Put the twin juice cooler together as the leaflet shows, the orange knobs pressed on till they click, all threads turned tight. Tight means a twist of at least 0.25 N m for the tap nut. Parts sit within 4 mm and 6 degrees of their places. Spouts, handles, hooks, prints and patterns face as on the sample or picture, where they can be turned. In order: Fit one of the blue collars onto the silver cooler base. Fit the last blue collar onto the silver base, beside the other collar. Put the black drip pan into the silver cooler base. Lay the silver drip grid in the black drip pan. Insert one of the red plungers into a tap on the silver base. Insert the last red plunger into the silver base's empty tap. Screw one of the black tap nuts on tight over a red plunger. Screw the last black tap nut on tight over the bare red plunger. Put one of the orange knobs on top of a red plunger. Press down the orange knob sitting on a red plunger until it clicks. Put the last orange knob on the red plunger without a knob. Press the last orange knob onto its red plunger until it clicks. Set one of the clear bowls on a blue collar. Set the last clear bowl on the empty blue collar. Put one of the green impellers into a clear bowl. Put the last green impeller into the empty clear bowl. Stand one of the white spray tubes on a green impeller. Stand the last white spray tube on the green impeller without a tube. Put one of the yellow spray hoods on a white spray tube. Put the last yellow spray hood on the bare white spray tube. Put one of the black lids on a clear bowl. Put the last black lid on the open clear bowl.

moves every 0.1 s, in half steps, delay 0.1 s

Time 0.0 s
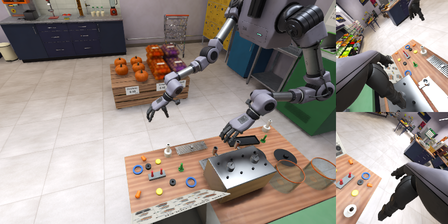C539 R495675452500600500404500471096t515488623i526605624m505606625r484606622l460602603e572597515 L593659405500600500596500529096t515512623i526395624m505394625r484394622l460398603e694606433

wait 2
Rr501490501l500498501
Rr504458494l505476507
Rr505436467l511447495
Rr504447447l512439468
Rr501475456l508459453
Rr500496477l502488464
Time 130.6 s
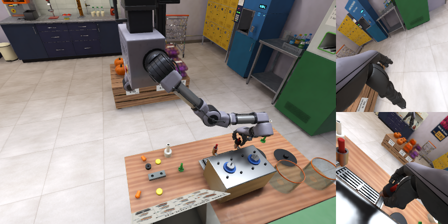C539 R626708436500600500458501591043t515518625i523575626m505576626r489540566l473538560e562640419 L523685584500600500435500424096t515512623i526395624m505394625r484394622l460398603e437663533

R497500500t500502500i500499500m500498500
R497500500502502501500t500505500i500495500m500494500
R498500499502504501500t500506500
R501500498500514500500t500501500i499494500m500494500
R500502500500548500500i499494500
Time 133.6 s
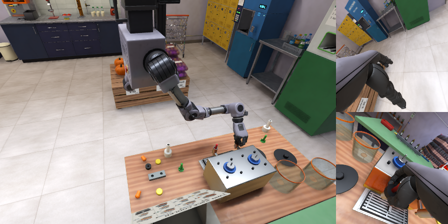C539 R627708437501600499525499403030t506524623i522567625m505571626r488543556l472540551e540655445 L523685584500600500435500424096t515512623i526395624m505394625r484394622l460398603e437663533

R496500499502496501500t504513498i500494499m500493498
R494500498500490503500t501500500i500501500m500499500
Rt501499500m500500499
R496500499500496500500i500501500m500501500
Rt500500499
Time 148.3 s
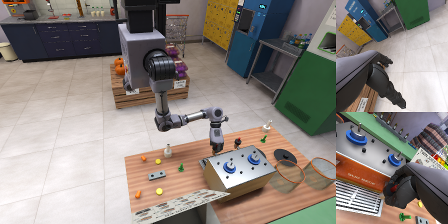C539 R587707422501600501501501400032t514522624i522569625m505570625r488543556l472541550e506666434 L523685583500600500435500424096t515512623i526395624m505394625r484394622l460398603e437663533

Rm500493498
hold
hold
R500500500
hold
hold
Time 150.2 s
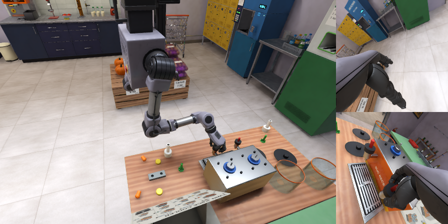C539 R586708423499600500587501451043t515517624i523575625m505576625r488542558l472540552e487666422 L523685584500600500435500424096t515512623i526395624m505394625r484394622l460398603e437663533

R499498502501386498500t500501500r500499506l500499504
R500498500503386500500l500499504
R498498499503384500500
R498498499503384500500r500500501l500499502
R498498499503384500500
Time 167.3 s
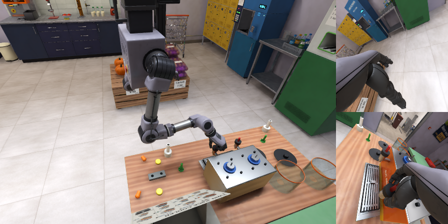C539 R586708422500600499600500491043t514518625i523576626m505576625r488542561l473538556e483664409 L523685584500600500435500424096t515512623i526395624m505394625r484394622l460398603e437663533

R499500502502386501500r500499504l500500502
R497500500502386501500l500500501
R498498499503384503500
R500498497503386503500
R501498498503384503500
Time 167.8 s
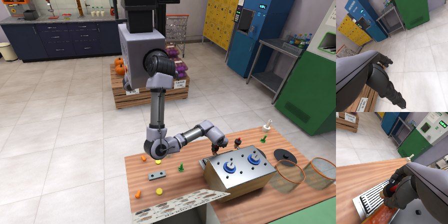C539 R586708422500600498559501581043t515518625i523576626m505575625r489540566l473538559e496651375 L523685583500600500435500424096t515512623i526395624m505394625r484394622l460398603e437663533

R500498500503384503500
R499498502502384504500
R500498500502382504500
R500498500502384504500
R500498500500390503500
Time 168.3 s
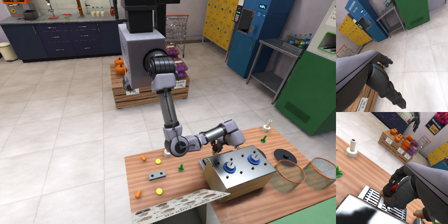C539 R586708422501600499461501592043t515518625i523576626m505575625r489540566l473538559e519651379 L523685583500600500435500424096t515512623i526395624m505394625r484394622l460398603e437663532

R499498502500430503500
R499498502
R498498499497494503500
hold
hold
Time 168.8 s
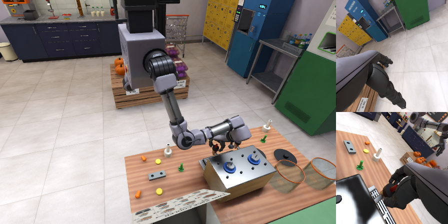C539 R586708422500600500427500568043t515518625i523576626m505575625r489540566l473538559e528656394 L523685583500600500435500424096t515512623i526395624m505394625r484394622l460398603e437663533

R500502500500502500500t500502500i500497500m500498500
R498502499t500505500i499493500m500495500
R498502499500504500500t500505500
R500500500500514500500t500505500i499493500m500495500
R500500500500550500500t501500500i500498500m500498500
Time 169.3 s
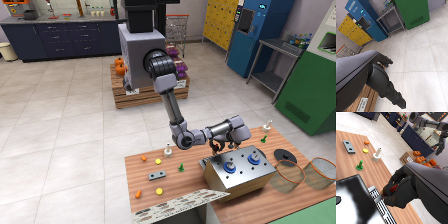C539 R586708422500600500428500570035t514521625i523570626m505571625r489540566l473538559e528656394 L523685584500600500435500424096t515512623i526395624m505394625r484394622l460398603e437663533

R500500500500590500500t502514497i499492498m500494498r500500499l500500499
R500500500500610500500t503528492i499485496m500488496r500500497l500500497
R500500500501616498500t504538486i498480493m500483493
R500500500501616498500t504536486r500500497
R499500502501618498500t505537486i498478493m500482493r500500497l500500498
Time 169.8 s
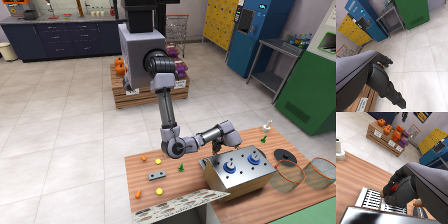C539 R586708422499600499503501600031t514523624i522569626m505570625r489540563l473538557e515649375 L523685583500600500435500424096t515512623i526395624m505394625r484394622l460398603e437663533

R500500503500618497500l500500498
R502500501500614497500r500500497l500500498
R502500501500614497500r500501497l500501498
R502500501500614497500
R502500501498616499500r500501497l500501498
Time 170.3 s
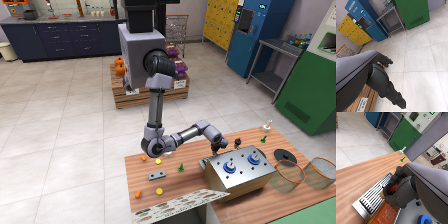C539 R586709423499600500588501548031t514523624i522569626m505570625r488541559l473538554e492653379 L523685583500600500435500424096t515512623i526395624m505394625r484394622l460398603e437663533

R503500500498614499500
R501500498497616497500
R501500498496616499500r500501499l500501499
R501500498497616500500
R501500498497612500500
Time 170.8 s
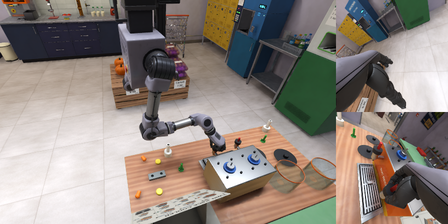C539 R586709423500600501586501449031t512523624i522569626m505570625r488542556l472539552e484665416 L523685584500600500435500424096t515512623i526395624m505394625r484394622l460398603e437663532

R498500499497594500500t509537486i498479493r500501500l500501499
R498498499497578500500
R497500497499568502500t514537486
R497500497500494500500
R497500500t521537486m500481492
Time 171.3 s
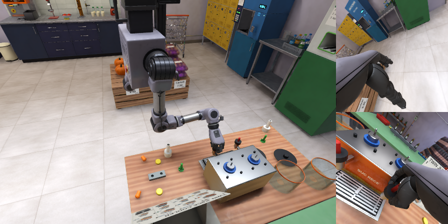C539 R587709423501600500534500406029t503524623i522567625m505570625r488543556l472541551e497667432 L523685584500600500435500424096t515512623i526395624m505394625r484394622l460398603e437663533

hold
hold
hold
R500500500500498500500t514533489i498482494m500485494
R502498501500494500500t507514497i499492498m500494498
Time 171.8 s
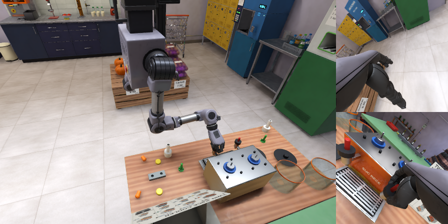C539 R587709423501600500549500413031t509523624i522568626m505569625r488543556l472541551e493667430 L523685583500600500435500424096t515512623i526395624m505394625r484394622l460398603e437663533

R502498501500496500500t499500500i500501500m500501500
Rt500499500
hold
Rt501500500i500501500m500501500
R500498500500500500500t501499500i500502500m500502500
Rt503494500i501505500m500506500r500499502l500499502
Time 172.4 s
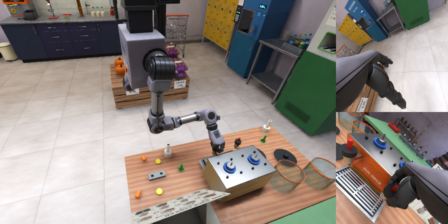C539 R587708423501600501552500414035t508521624i523570626m505571625r488543556l472541551e493667430 L523685584500600500435500424096t515512623i526395624m505394625r484394622l460398603e437663533

R500500500t506492500i501508500m500509500r500498506l501498505
Rt505495500i501506500m500506500r500497507l501497505
Rt504499500i500503500m500502500r500498507l500498506
R500492500t502501500i500501499m500500499
R500466500t501500500r500500503l500500503
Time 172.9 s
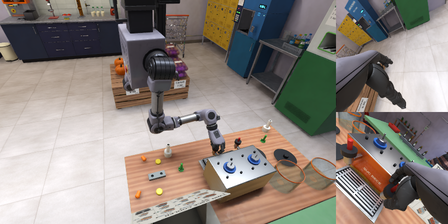C539 R587708423501600501552500414050t513514624i523578626m505580626r489540563l473538556e493667430 L523685584500600500435500424096t515512623i526395624m505394625r484394622l460398603e437663533

R500440500t501500500i500501500
R500420500
R497418495504494495500
R490432484513478482500m500500501
R480456475519462475500
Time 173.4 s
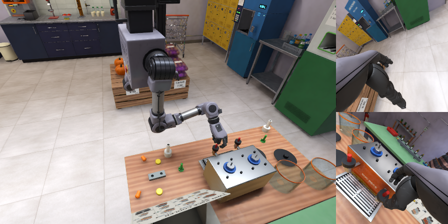C539 R587693423503600502553500415050t515514624i523579626m505579625r489540566l473538559e494667431 L523685584500600500435500424096t515512623i526395624m505394625r484394622l460398603e437663533

R474478478520448477500
R475496489517442483500
R470510498516440488500
R462520501515438492500
R452530503515436495500
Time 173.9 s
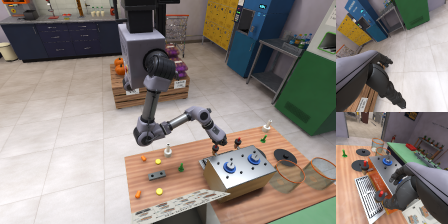C539 R581687419514597522585500447050t515515624i523579626m505579626r489540566l473538559e477659398 L523685584500600500435500424096t515512623i526395624m505394625r484394622l460398603e437663533

R444538507514436496500
R432546508514436499500
R418554509513438501500
R404562507513442501500
R391568509511446502500
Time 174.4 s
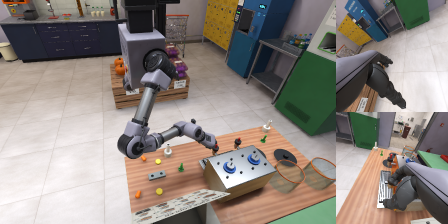C539 R565697422499593536600500501050t515515624i523579626m505579626r489540566l473538559e471634365 L523685583500600500435500424096t515512623i526395624m505394625r484394622l460398603e437663533

R386566510510452504500
R382566508510458504500
R380564504510466504500
R377564505507472504500
R378562503506478505500
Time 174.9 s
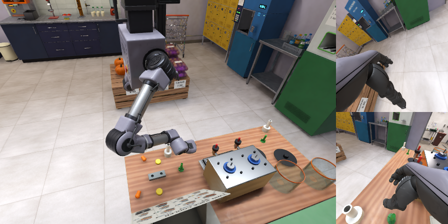C539 R535713425482589541591500541050t515515624i523579626m505579626r489540566l473538559e462626362 L523685584500600500435500424096t515512623i526395624m505394625r484394622l460398603e437663533

R378560503508482507500
R377558502508486507500
R375556500508490507500
R372556501508492507500
R374556499508496507500
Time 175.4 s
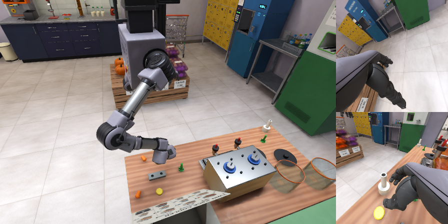C539 R503728426472586543584500554050t515515624i523579626m505579626r489540566l473538559e452624368 L523685584500600500435500424096t515512623i526395624m505394625r484394622l460398603e437663533

R379554499508496507500
R389552499506498505500
R426546500505498504500
R459538499
R486520498
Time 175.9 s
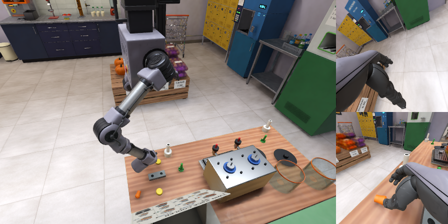C539 R475741426468582547583500556050t515515624i523579626m505579626r489540566l473538559e446627377 L523685584500600500435500424096t515512623i526395624m505394625r484394622l460398603e437663533

R496508499
hold
hold
R495514503t500502500i500497500m500497500
R489528509500498500500t500505500i500495500m500495500
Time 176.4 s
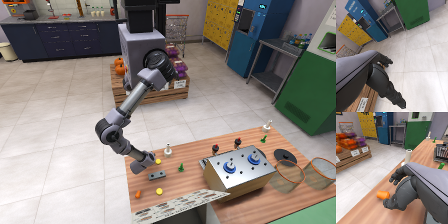C539 R474744426468582547583500556050t515515624i523579626m505579626r489540566l473538559e446629378 L523685584500600500435500424096t515512623i526395624m505394625r484394622l460398603e437663533

R487534512i499494500m500495500
R488534514t500504500i499494500m500494500
R490526512t500504500i499494500m500494500
R491520511i499494500m500494500
R495512506t500504500i499493499m500494499
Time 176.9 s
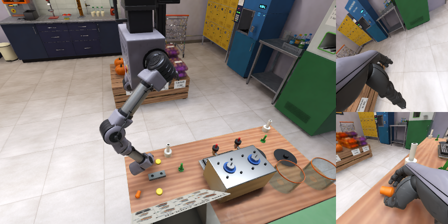C539 R471751429467582547582500557037t515520624i523571626m505572626r489540566l473538559e448635384 L523685584500600500435500424096t515512623i526395624m505394625r484394622l460398603e437663533

R497508503t500504500i499493499m500494499
R499504502t500504500i499494500m500495500
Rt500504500m500496500
Rt500499500i500501500m500496500
Rt500504499i500498499m500499499
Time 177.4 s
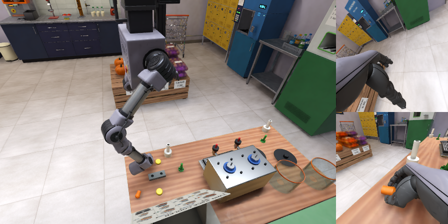C539 R470753430467582547582500557024t515524624i522563626m505564625r489540566l473538559e448637386 L523685584500600500435500424096t515512623i526395624m505394625r484394622l460398603e437663533

Rt501511497i500495498m500496498r500500498l500500498
Rt501518495i499492497m500494497r500500497
Rm500493497l500500497
Rt501516496i499492498m500492497r500500497
R502496501r500500497l500500498
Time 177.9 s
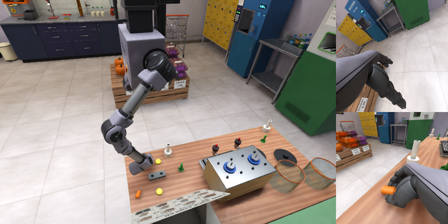C539 R470753430467582547582500557021t515526624i522562625m505564625r489540563l473538557e448637386 L523685584500600500435500424096t515512623i526395624m505394625r484394622l460398603e437663533

R504476501l500500498
R513452498498498499500r500500497l500500498
R543440490493494496500
R581438486488492492500t502516496r500501497l500501498
R609440481486490488500
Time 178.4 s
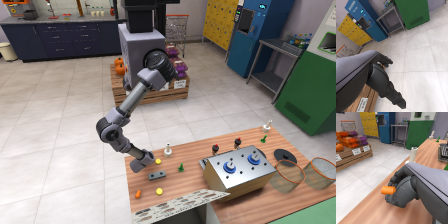C539 R473745429467583544581501559021t515526624i522561625m505563625r489540559l473538554e445630382 L523685583500600500435500424096t515512623i526395624m505394625r484394622l460398603e437663533

R618442480485488487500
R621442483483488486500r500501498l500501498
R625440487483488483500
R624438491482486481500
R624436494482486481500
